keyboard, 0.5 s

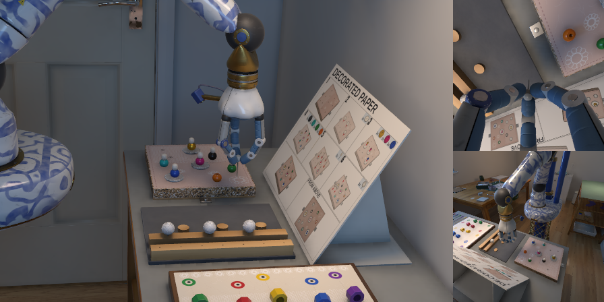R 53 573 1407, 1 100 0, 74 0 67, 7, tips 0 -12 146, 10 5 146, -10 5 146. Base. Camera 1474, 2 37 93, 100 -5 0

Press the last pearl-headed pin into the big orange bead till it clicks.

> a35 f1 w75 x7 index 1 1 1 middle 0 -1 0
